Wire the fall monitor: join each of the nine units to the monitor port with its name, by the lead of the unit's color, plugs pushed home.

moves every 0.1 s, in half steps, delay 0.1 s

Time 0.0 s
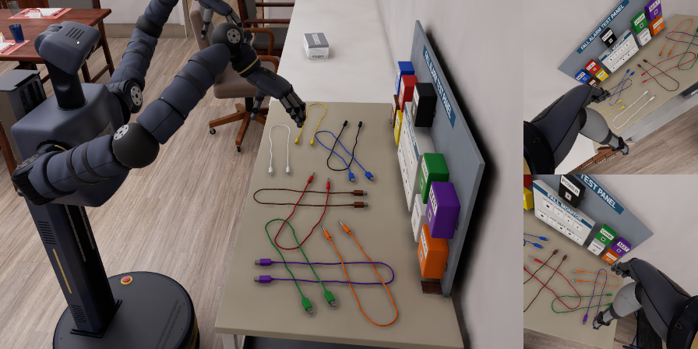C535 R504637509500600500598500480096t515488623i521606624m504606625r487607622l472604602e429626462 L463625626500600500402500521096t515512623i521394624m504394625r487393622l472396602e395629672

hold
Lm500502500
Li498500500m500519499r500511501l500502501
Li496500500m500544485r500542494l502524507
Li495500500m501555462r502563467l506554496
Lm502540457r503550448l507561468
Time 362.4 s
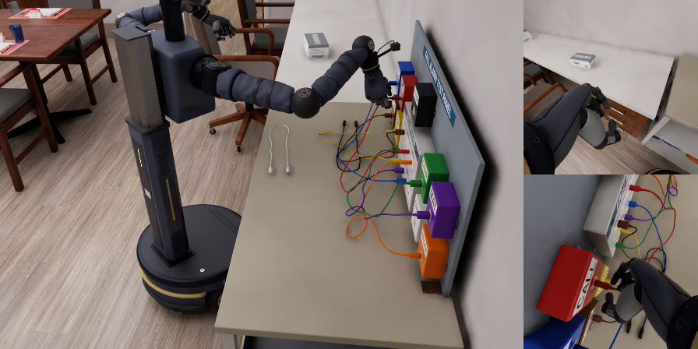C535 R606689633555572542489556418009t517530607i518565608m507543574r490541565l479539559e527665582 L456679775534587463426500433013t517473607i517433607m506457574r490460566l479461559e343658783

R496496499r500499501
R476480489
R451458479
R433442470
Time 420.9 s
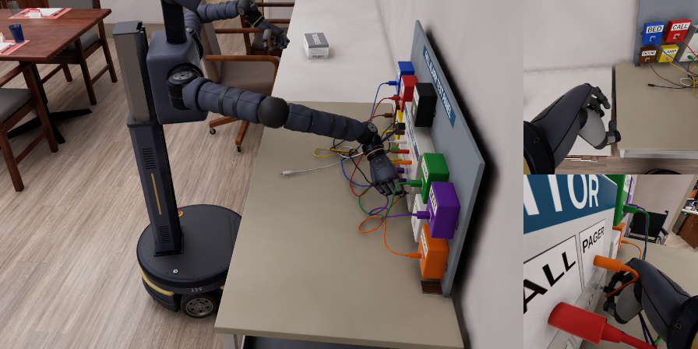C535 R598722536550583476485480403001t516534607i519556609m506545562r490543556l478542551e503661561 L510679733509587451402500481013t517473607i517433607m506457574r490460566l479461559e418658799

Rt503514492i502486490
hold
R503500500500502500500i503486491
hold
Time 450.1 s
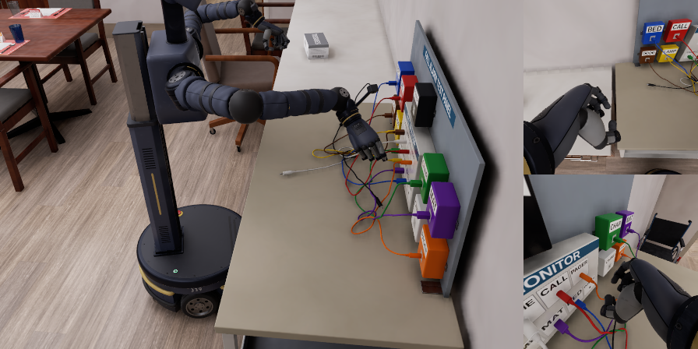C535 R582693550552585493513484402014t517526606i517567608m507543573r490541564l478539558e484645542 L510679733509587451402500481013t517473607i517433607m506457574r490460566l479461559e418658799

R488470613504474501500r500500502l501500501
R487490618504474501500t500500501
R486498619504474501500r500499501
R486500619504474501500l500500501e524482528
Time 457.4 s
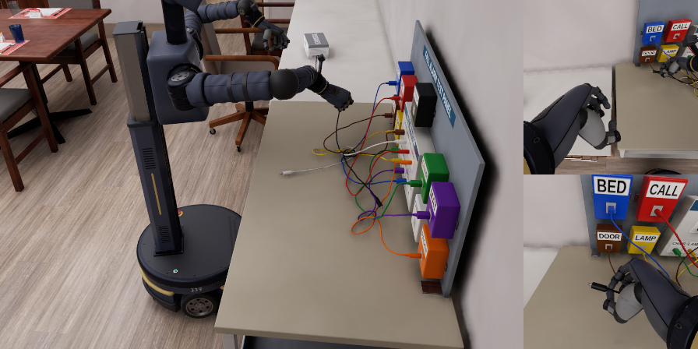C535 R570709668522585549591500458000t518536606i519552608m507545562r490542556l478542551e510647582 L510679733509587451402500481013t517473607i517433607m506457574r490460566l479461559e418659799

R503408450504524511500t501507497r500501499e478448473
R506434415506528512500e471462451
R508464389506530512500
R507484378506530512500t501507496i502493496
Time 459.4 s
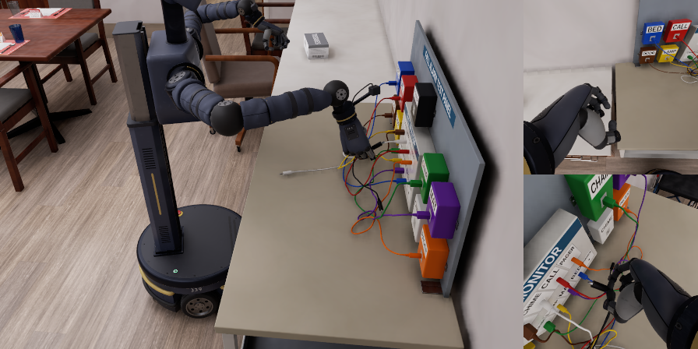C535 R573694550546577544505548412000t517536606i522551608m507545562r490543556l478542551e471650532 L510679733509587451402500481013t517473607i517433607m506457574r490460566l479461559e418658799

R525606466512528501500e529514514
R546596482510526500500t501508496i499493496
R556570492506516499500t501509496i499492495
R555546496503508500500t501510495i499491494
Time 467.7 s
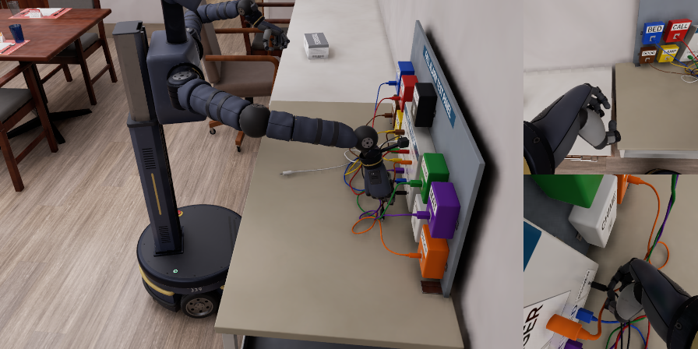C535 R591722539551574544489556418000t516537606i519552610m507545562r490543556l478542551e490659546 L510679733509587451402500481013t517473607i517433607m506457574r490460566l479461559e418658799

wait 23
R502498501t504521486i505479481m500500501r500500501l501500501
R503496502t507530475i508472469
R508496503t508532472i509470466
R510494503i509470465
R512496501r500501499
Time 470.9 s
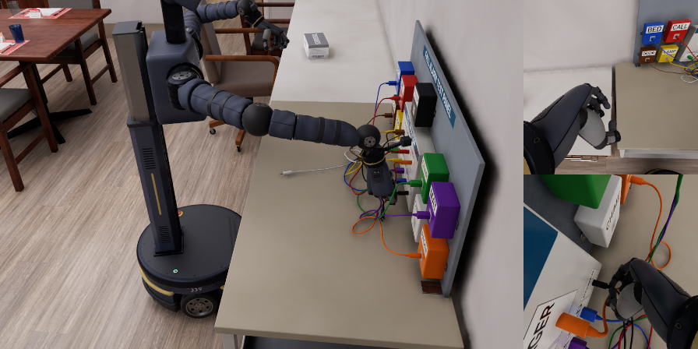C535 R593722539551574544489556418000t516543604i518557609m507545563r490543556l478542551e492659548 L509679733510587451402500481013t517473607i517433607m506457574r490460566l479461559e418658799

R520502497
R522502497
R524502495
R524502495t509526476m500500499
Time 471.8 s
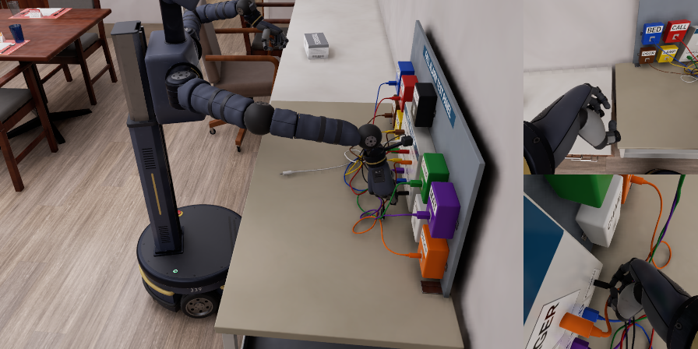C535 R594721540551574544488556418000t514543603i518558609m507545562r490543556l478542551e494660550 L509679734510586451402500481013t517473607i517433607m506457574r490460566l479461559e418658799

R500500500t507519486i507471477m500499503r500499502l500499501
Rt505502497i503489492m499498507r500499503l501499503
Rt503488502i500504498m499500508r500498508l501498507
Rt503486503i499508498m500500509r500498507l500499505
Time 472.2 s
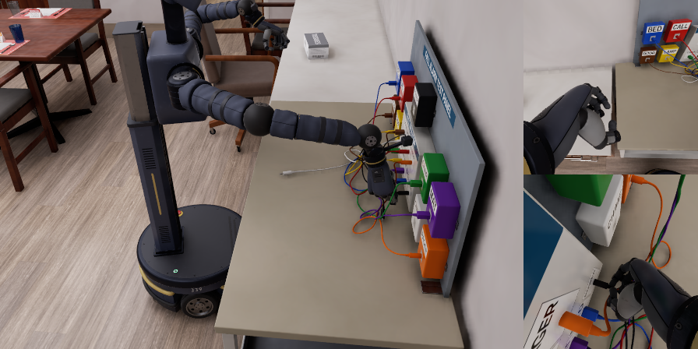C535 R593722540550574544489556418000t515542604i519557609m507544566r490542558l478541552e492659548 L510679734509587451402500481013t517473607i517433607m506457574r490460566l479461559e418658799

Rt502486504i498509500
Rt500492502i498505501r500499503l500500502
Rt500496501i499501501
R497496498i500499500
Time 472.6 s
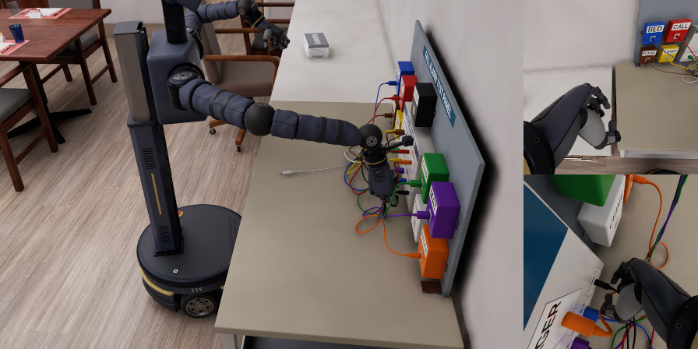C535 R594722540550574544489556418012t518527607i518565608m507544574r490540565l478540557e493659549 L510679733509587451402500481013t517473607i517433607m506457574r490460566l479461559e418658799

R482474491t500499500i500499500l501500501
R466450485500498500500t500500499
R462438481495486504500t500502499
R466436485490470507500t499497500i499505500
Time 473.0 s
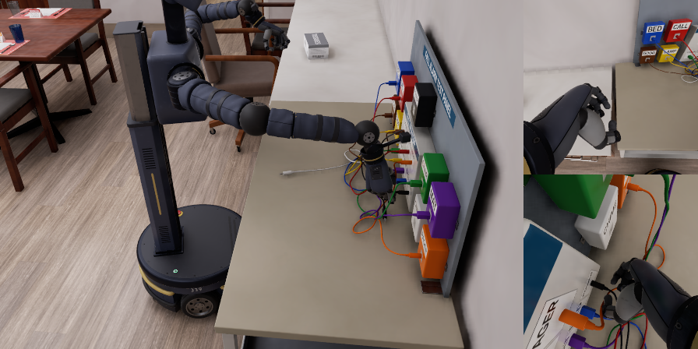C535 R590716538550574544490556418013t518526607i517565608m507544575r490540566l479539559e488656544 L510679733509587451402500481013t517473607i517433607m506457574r490460566l479461559e418658799

R474428491484456508500t497489502i498513500
R481420498481448508500t497483509i498518510
R485418514480446507500t497486509i498514510e490464500
R484424531478446506500i500508507
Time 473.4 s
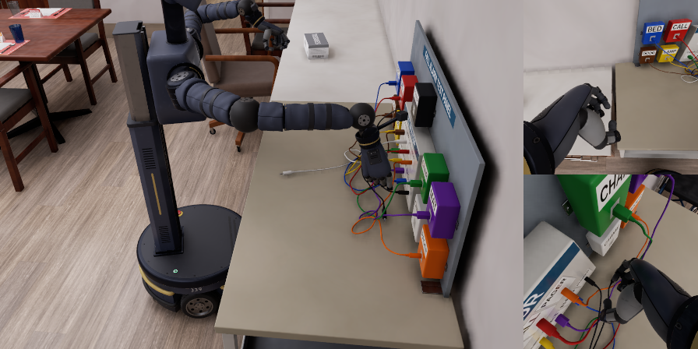C535 R584701536532582548512546412029t516517610i516577611m507544575r490540566l479539559e483651541 L510679733509587451402500481013t517473607i517433607m506457574r490460566l479461559e418658799

R479444554476446502500t499496503i500503502
R472468571478446499500
R467488578480446497500t501500501
R466502579478446496500t501500500
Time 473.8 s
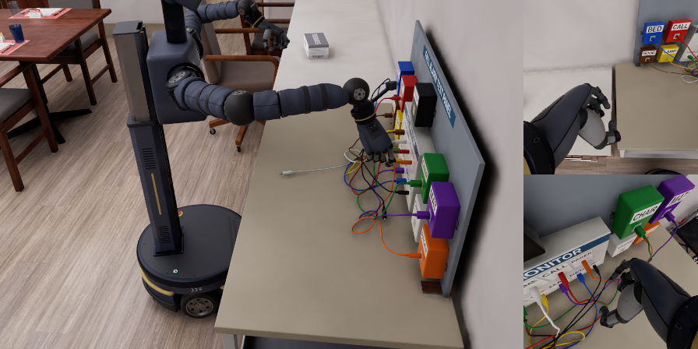C535 R578689546512590542547532418042t514508617i515586618m507544575r490540566l479539559e480646539 L510679734509587451402500481013t517473607i517433607m506457574r490460566l479461559e418658799

R468524576479444494500
R473542567482444491500
R481564546481446488500
R491580526482448487500t500503497i500496494e479524484
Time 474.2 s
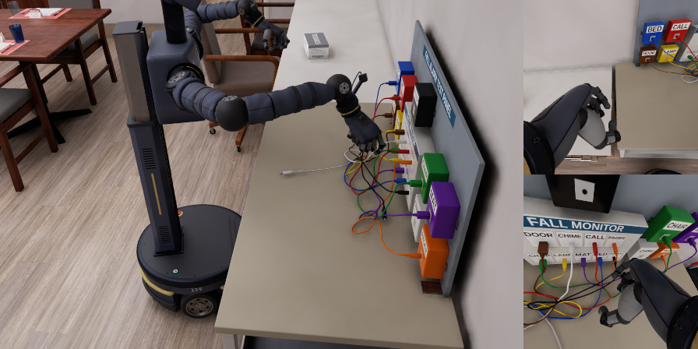C535 R571693562502596529578517440042t515508617i515586619m507544575r490540566l479539559e474648535 L510679734509587451402500481013t517473607i517433607m506457574r490460566l479461559e418658799

R499582512485450486500t501512489i501488489e484522488
R504576505490454487500t502512490i502488491
R509564502494470491500t501509493i501490495
R511550498496486495500t501507498i501491499
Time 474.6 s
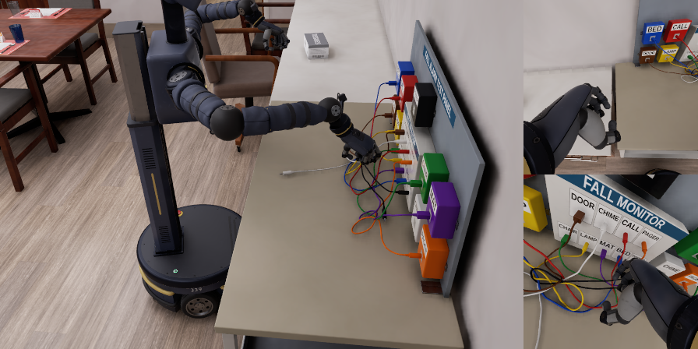C535 R570710566502598518596503472026t516518608i516575609m507544575r490540566l479539559e471653532 L510679733509587451402500481013t517473607i517433607m506457574r490460566l479461559e418658799

R508532499t501509500i501495500
R506518499t501508500i501495500
R503506500501500498500i501495500
Rt500498499i501496499m500500499
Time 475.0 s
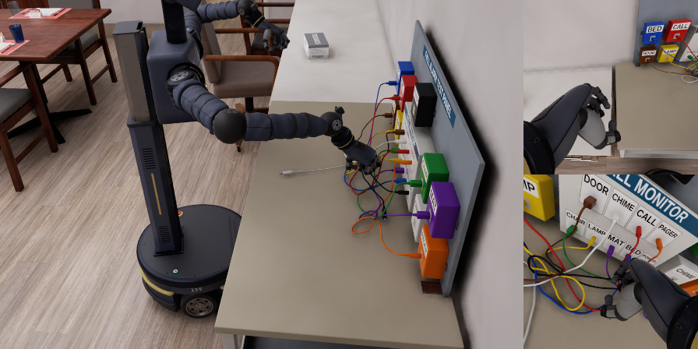C535 R572718565503599517598501478012t517528607i518567608m507544575r490540566l479539559e472655533 L510679733509587451402500481013t517473607i517433607m506457574r490460566l479461559e418658799

R500500500t501510495i503486493m500500497r500501498l500500499
R500500500t500501500i499499500m499500500r500501500l500500501
Rt500501501i499501502
Ri498507503r500500501
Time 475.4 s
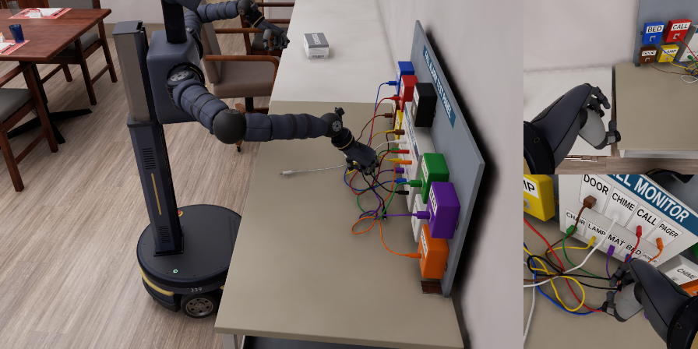C535 R572719565504598517598500479001t518534604i520556604m506544573r490541565l479539559e472655533 L510679733509587451402500481013t517473607i517433607m506457574r490460566l479461559e418658799

hold
R500502500
R506512499
R510526497497500500500
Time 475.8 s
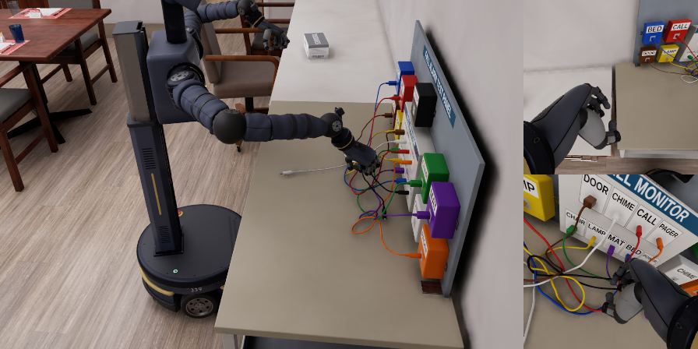C535 R572719565504598517598500479007t517531606i518563607m506544574r490541566l479539560e472655533 L510679733509587451402500481013t517473607i517433607m506457574r490460566l479461559e418658799

R514532498
R517532498
R511530498
R507528498
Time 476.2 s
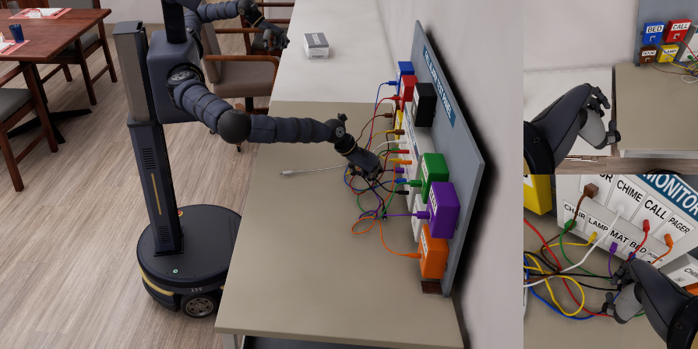C535 R575725565503599516598500479007t517531606i518563607m506544574r490541566l479539560e476657535 L510679733509587451402500481013t517473607i517433607m506457574r490460566l479461559e418658799

R504526498
R503524500i500500501
R499518502
R499512502
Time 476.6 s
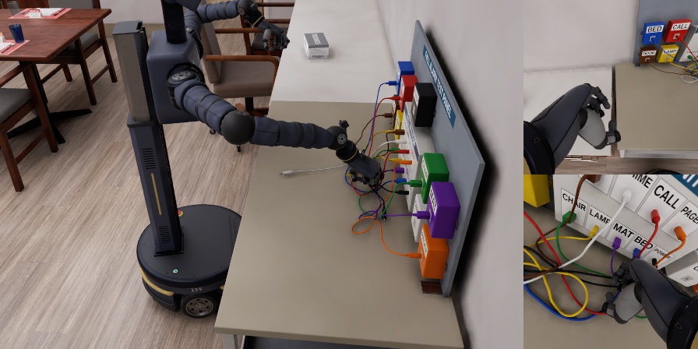C535 R576730564504599516598500479007t517531606i518563608m506544574r490541566l479539560e478658536 L510679733509587451402500481013t517473607i517433607m506457574r490460566l479461559e418658799

R500506500
R500504500i499499500
hold
Rt500504500i500495500
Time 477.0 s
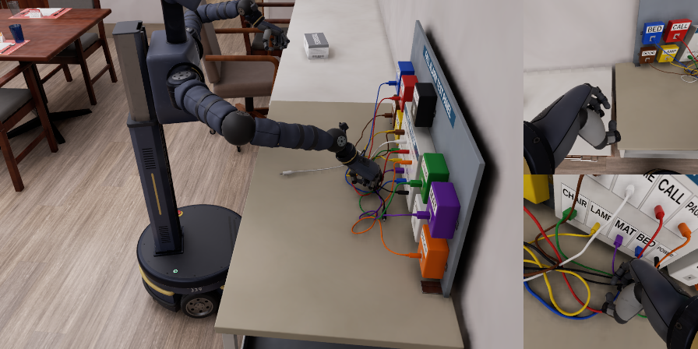C535 R576732564504599516598500479007t517531606i518564608m506544574r490541566l479539560e478659536 L510679733509587451402500481013t517473607i517433607m506457574r490460566l479461559e418658799

Rt500505500i501494500
Ri501494499
Ri501494499
Ri501494500
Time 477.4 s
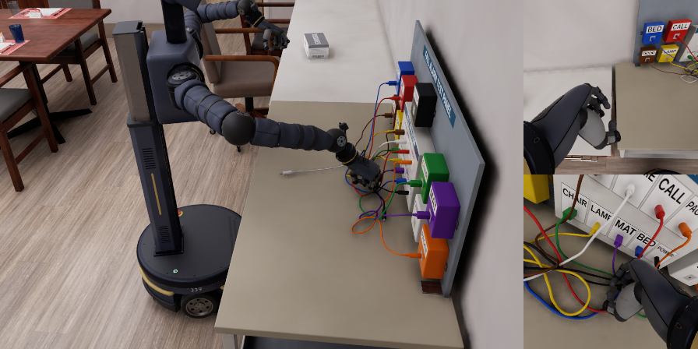C535 R576732564504599516598500479001t517535606i518559608m506544574r490541566l479539560e478659536 L510679733509587451402500481013t517473607i517433607m506457574r490460566l479461559e418658799

Rt500501500
Rt500502500i500495499
Rt500503500i500494499
R500498500t500504500i501495499
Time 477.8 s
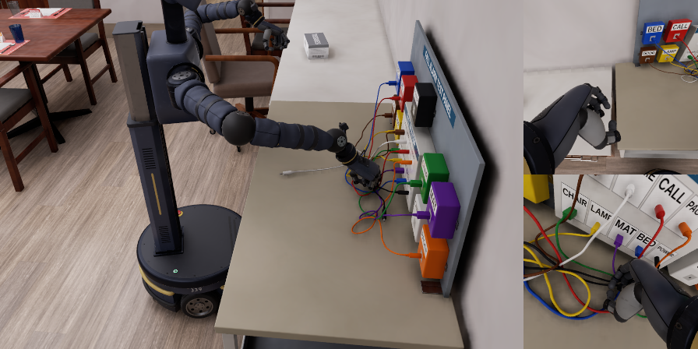C535 R576732564504599516598500479000t517537607i519554608m506544574r490541566l479539560e478659536 L510679733509587451402500481013t517473607i517433607m506457574r490460566l479461559e418658799

R496490502t500504500i501495499
R492480501t500505499i501496498
R483470500t500505499
R474462498t500506499
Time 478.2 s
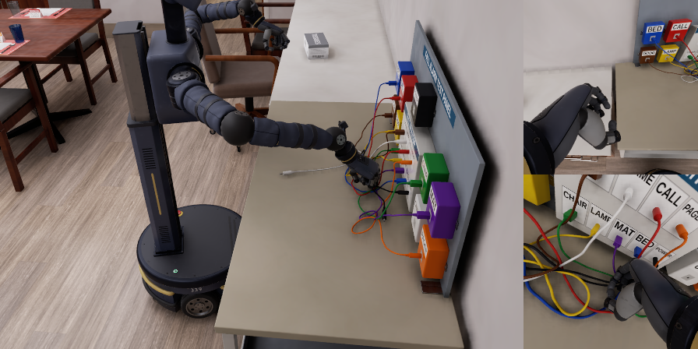C535 R575730565504599516598500479000t517540607i520551609m506544574r490541566l479539560e477658535 L510679733509587451402500481013t517473607i517433607m506457574r490460566l479461559e418658799

R462460497
R456462495t501506499
R459472494t501503498i500497498
R466482495t502506495i501494495m500500498r500500498l500500499
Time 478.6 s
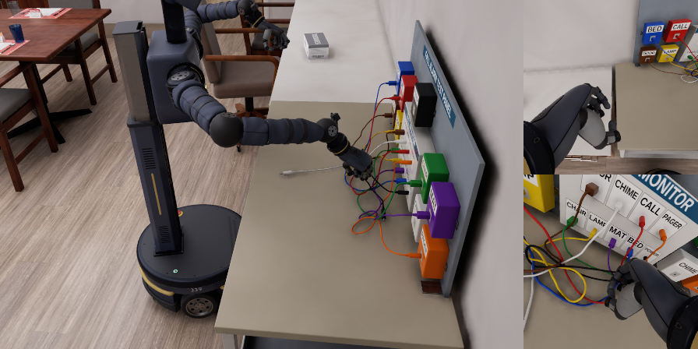C535 R568722564504599516598500479000t517541608i520551609m506544574r490541566l479539560e469657531 L510679733509587451402500481013t517473607i517433607m506457574r490460566l479461559e418658799

R481492498t501504497i500497497m501500497r500500497l500500497
Rt501505497i501497497m501500497r500500497l501500497
Rt501503498i501498498m500500497r500500497
Ri501498498m500500497r500500497l500500498
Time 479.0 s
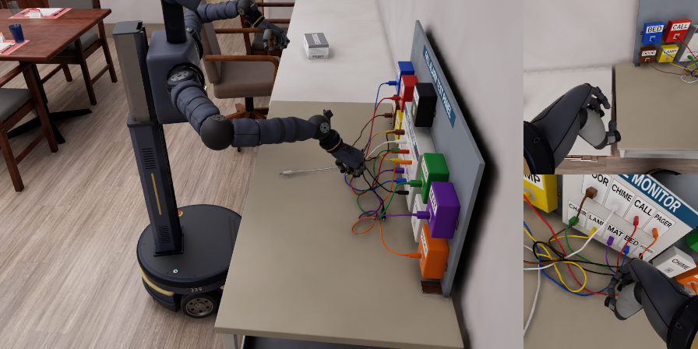C535 R563720563504599516598500479000t517541607i519552608m507544572r490541563l479539557e464658529 L510679733509587451402500481013t517473607i517433607m506457574r490460566l479461559e418658799

R503500500l500500498
R512502501500496500500t500498499i499502499m500499500r499500500l500500499e512490507
R524504505500492500500t500489501i498511500m500500503r500500502l500500502
R534504508497490500500t500484500i498516500m500500505r500500504l500500504
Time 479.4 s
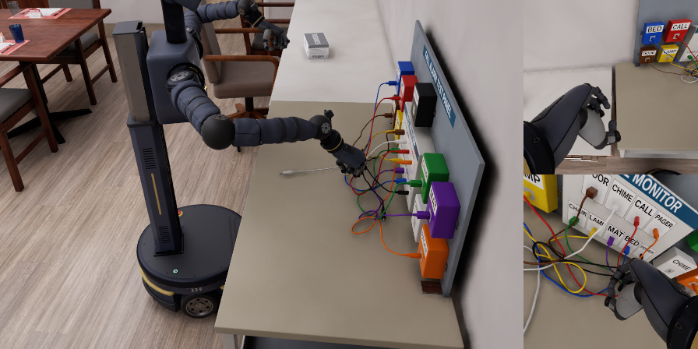C535 R564720563503599516598500480000t517541606i520553608m507544569r490540561l479540555e465657529 L510679733509587451402500481013t517473607i517433607m506457574r490460566l479461559e418658799

R537506510497488500500t500486501i498514500m500500502r500500504
R533506510497488500500t500492500i499507500m500500502r500500502
R530508507497490500500r500500501
R522516504t500500499r500500501
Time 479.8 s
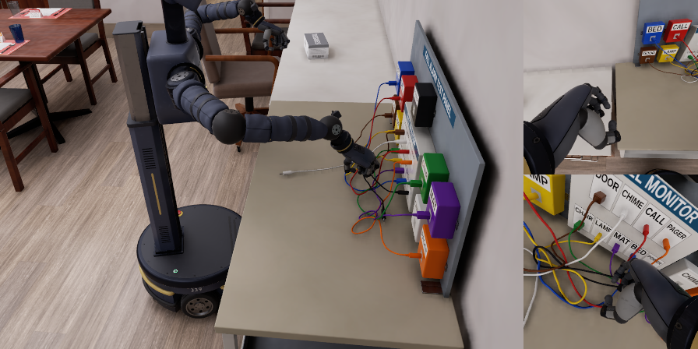C535 R571721565501599515599500488016t517525607i517569607m506544573r490540565l479539559e473656533 L510679733509587451402500481013t517473607i517433607m506457574r490460566l479461559e418658799

R513530500
R508534499
R507534498i500499500
R504532501
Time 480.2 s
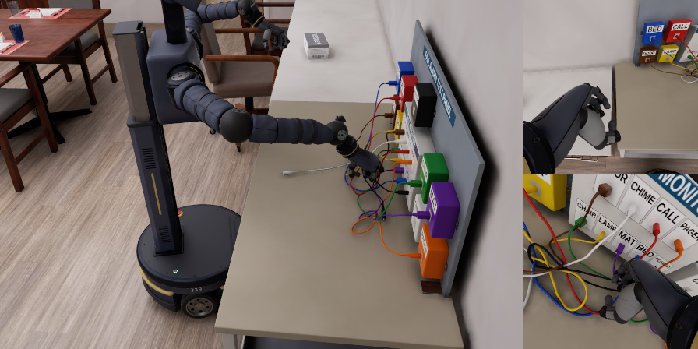C535 R575726566501599514600500490016t517525606i517569608m506544574r490540566l479540559e477657535 L510679733509587451402500481013t517473607i517433607m506457574r490460566l479461559e418658799

R500532500
R500528500
R498526499i500499500
R499520502
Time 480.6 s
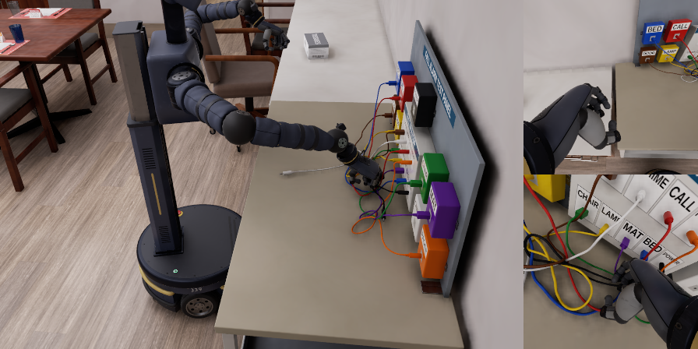C535 R576733565501599514600500490016t517525606i517569608m506544574r490540566l479540559e479659536 L510679733509587451402500481013t517473607i517433607m506457574r490460566l479461559e418658799

R499514502
R499508502
Rt500500501i500499501m500500501
hold
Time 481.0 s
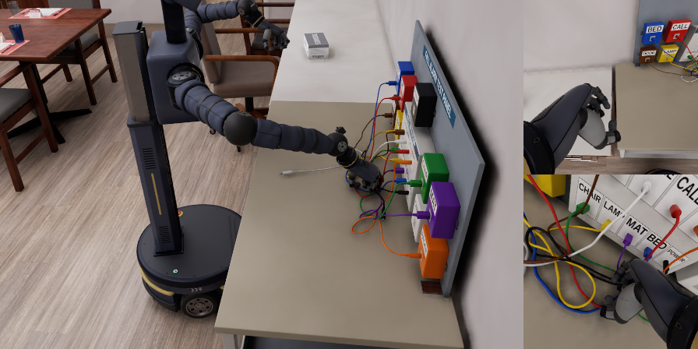C535 R576735565502599514600500490015t517525606i517568607m506544574r490540566l479540559e479660537 L510679733509587451402500481013t517473607i517433607m506457574r490460566l479461559e418658799

R500504500t500504500i500496500
Rt500505500i500495500
Ri500495500
Rt500503500i500495500
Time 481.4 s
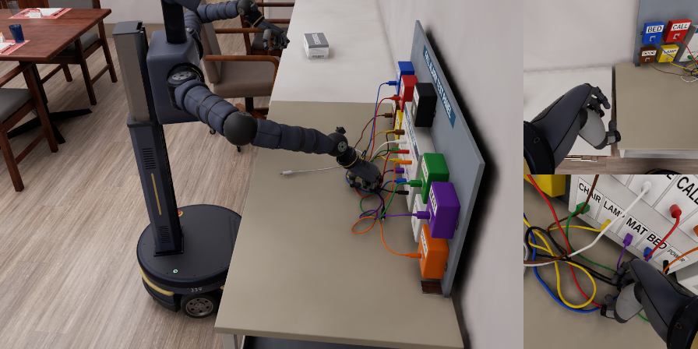C535 R576735565502599514600500490011t517528606i517566608m507543575r490540566l479540559e479660537 L510679733509587451402500481013t517473607i517433607m506457574r490460566l479461559e418658799

Ri501495500
Rt500502500i501495500
Rt500503500i501495500
Rt500504500i500495500
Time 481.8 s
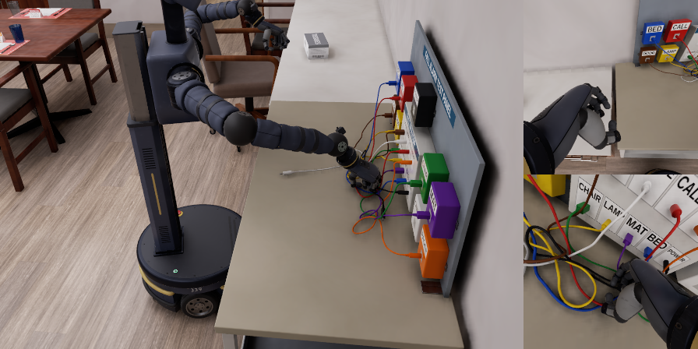C535 R576735565501599514600500490006t518530607i518560608m507544575r490540566l479540559e479660537 L510679733509587451402500481013t517473607i517433607m506457574r490460566l479461559e418658799

Rt500504499i500495500
Rt500504499i501495500
Rt500504500i501495500
Ri501495500
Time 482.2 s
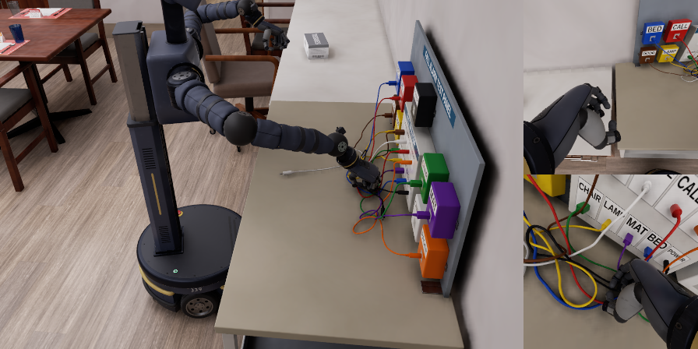C535 R576735565501599514600500490000t518534606i519555608m507544575r490540566l479540559e479660537 L510679733509587451402500481013t517473607i517433607m506457574r490460566l479461559e418658799

Rt500503500i500495499
Rt500504500i501495499
Rt500505500
R497494500t499505499
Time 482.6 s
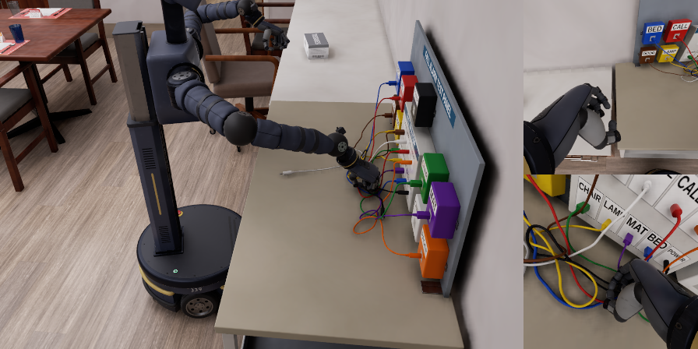C535 R576735565501599514600500490000t518537607i520550608m507544575r490540566l479540559e479660537 L510679733509587451402500481013t517473607i517433607m506457574r490460566l479461559e418658799

R494484501t500506499i500498499
R492470501t500506499
R487458498t500506499
R478450496t500507498
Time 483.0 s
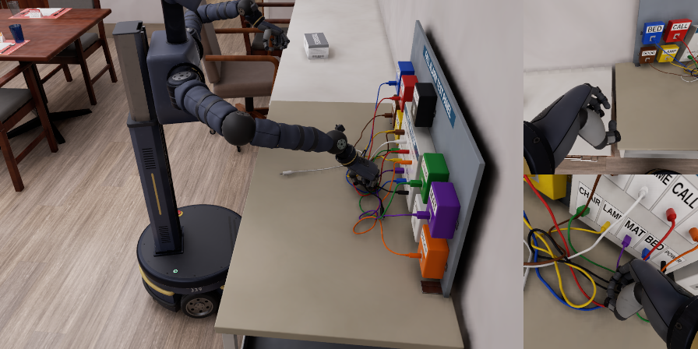C535 R575732566501599514600500490000t517540608i520550608m507544575r490540566l479540559e478659536 L510679733509587451402500481013t517473607i517433607m506457574r490460566l479461559e418658799

R469452494t501506496i501494496m500500499r500500499
R464458495t502511492i502489492m500500497r500500497l500500498
R461466496t503514489i502486489l501500497
R466476495t503514490m500500497r500500497
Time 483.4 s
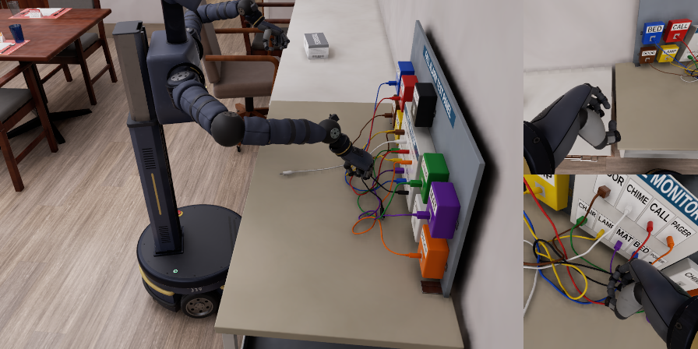C535 R568722565502599514600500490000t517542608i520551609m507544573r490540565l478540559e470657531 L510679733509587451402500481013t517473607i517433607m506457574r490460566l479461559e418658799

R474486495m500500497r500500497l501501498
Rt502507496i501494496m500500497r500500497l500500498
R496500499m500500497l500500498
Rm500500497r500501498l500500498
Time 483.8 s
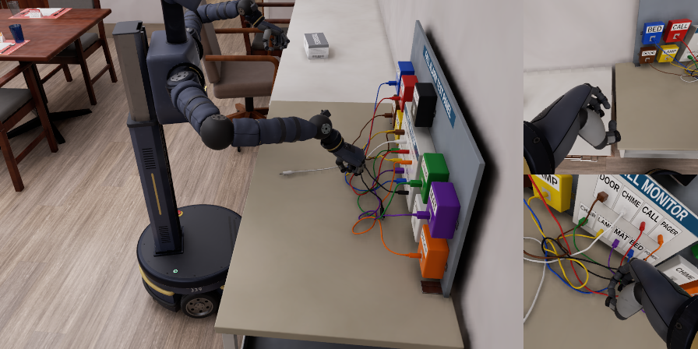C535 R563719564501599514600500490000t516542607i519551608m507544569r490540561l479540555e464657529 L510679733509587451402500481013t517473607i517433607m506457574r490460566l479461559e418658799

Rm500500497r500501498l500501498
Rt502504497i501497497m500500497r500501497l500501498
Rt501502498i500500499m500501498
Rt501502498i500499499m500500501r499501501l500500501
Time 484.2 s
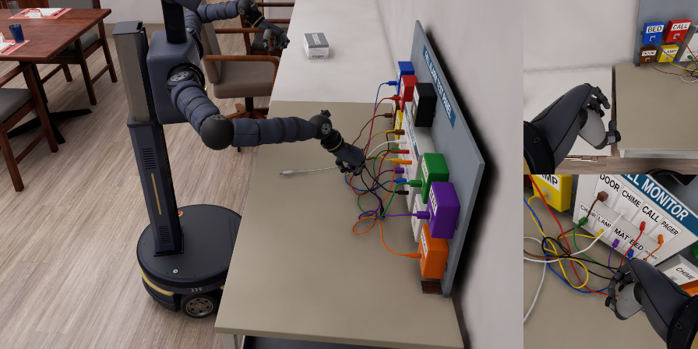C535 R563719564501599514600500490000t516542607i520551608m507544566r490541558l479541553e464657529 L510679733509587451402500481013t517473607i517433607m506457574r490460566l479461559e418658799

Rm500500503r500500502
R509500502498500499500t501500499i500501499r500500503
R520502503496500499500t500492500i499509500m500500502r500498503l500500502e520488510
R529504504492500501500t500485500i498516500m500500502r500498504l501498504
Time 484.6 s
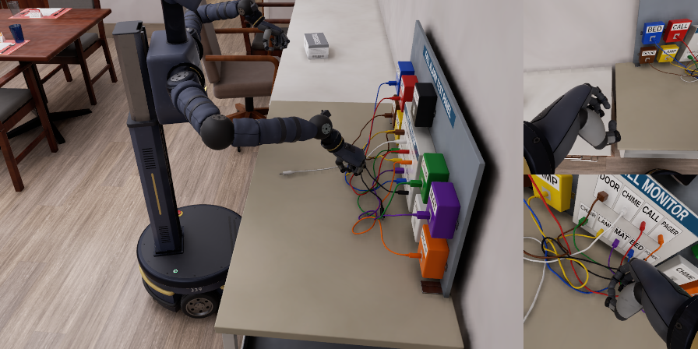C535 R563719564502599514600500490000t517541607i519553608m507544567r490541560l478541554e465657529 L510679733509587451402500481013t517473607i517433607m506457574r490460566l479461559e418658799

R536504505492500501500t500485500i498515500m500500506
R535506506492500501500r500500502l500499504
R531506506492500501500i500503500r500500502l500500502
R520512503t500499500
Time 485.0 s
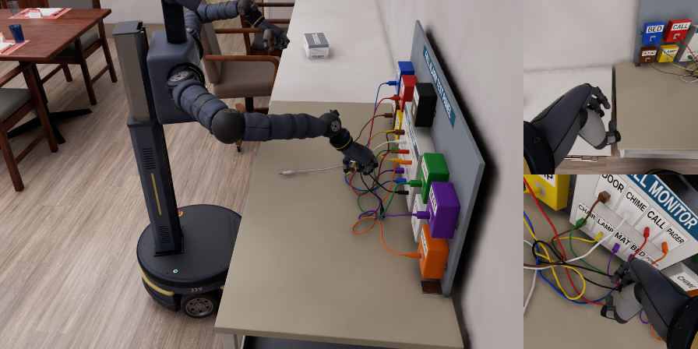C535 R570720565501600508600500490016t517526606i517569608m507544573r490539564l479539558e473655533 L510679733509587451402500481013t517473607i517433607m506457574r490460566l479461559e418658799

R510520500i500499500r500501502
R504526498498500499500t500501500
R504530498
R503530500
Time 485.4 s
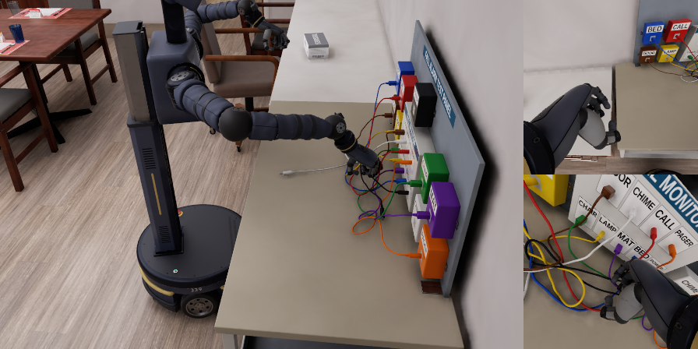C535 R573724565500600505600500490016t517525606i517569608m507544574r490540566l479539559e476655535 L510679733509587451402500481013t517473607i517433607m506457574r490460566l479461559e418658799

R502530501
R500530500
R500528500i500499500
R497526500
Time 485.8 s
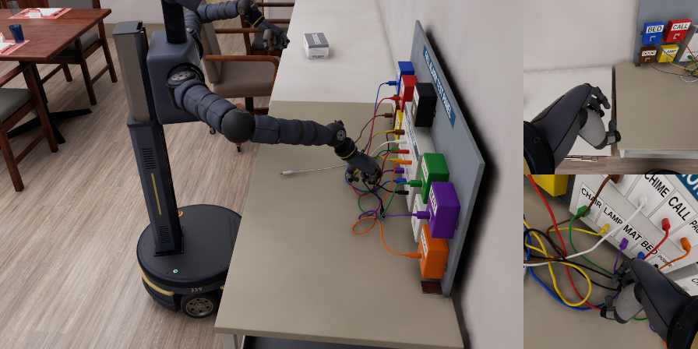C535 R574730565501600505600500490016t517525606i517569608m507544574r490540566l479539559e478657536 L510679733509587451402500481013t517473607i517433607m506457574r490460566l479461559e418658799

R498522499
R500514500
hold
hold
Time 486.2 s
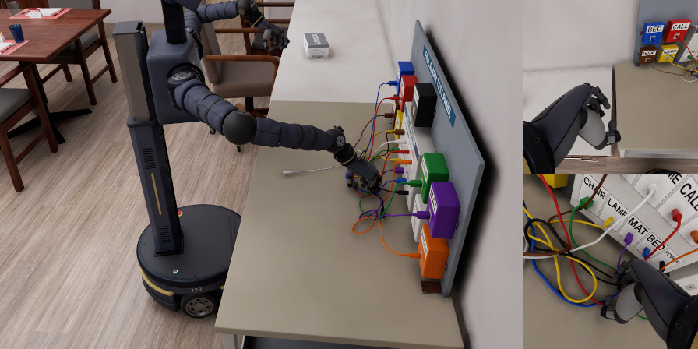C535 R574735565501600505600500490015t517526606i517568607m507544574r490540566l479539559e479659537 L510679733509587451402500481013t517473607i517433607m506457574r490460566l479461559e418658799

hold
R494502498
R488504496
R484502495
R482502497i500499501
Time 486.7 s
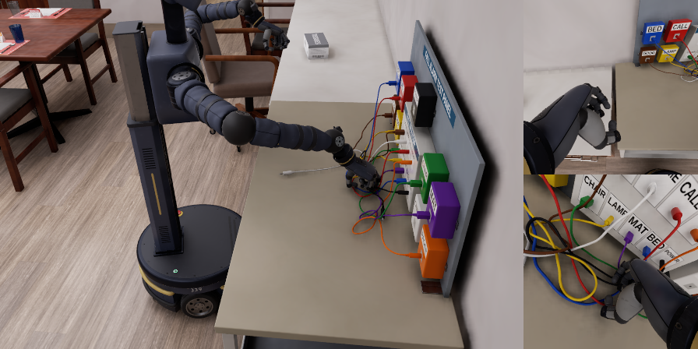C535 R573735564501600505600500490015t517526606i517568607m507544574r490540566l479539559e478659536 L510679733509587451402500481013t517473607i517433607m506457574r490460566l479461559e418658799

R480500500
R479500502t501500501
R480498500
R482498501
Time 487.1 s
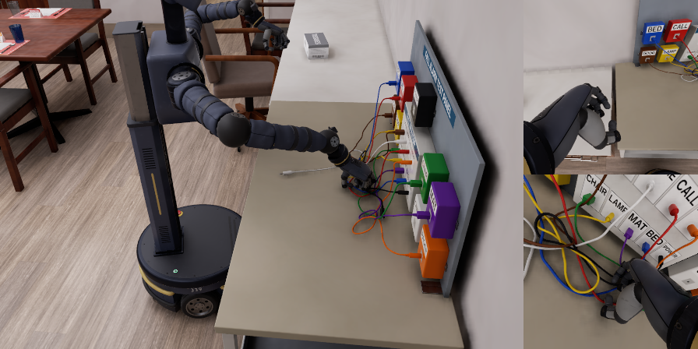C535 R569735564501600505600500490015t517526606i517568609m507544574r490540566l479539559e474659534 L510679733509587451402500481013t517473607i517433607m506457574r490460566l479461559e418658799

R486500502t500499500i500499499
R490502503
hold
R497502500t499499500
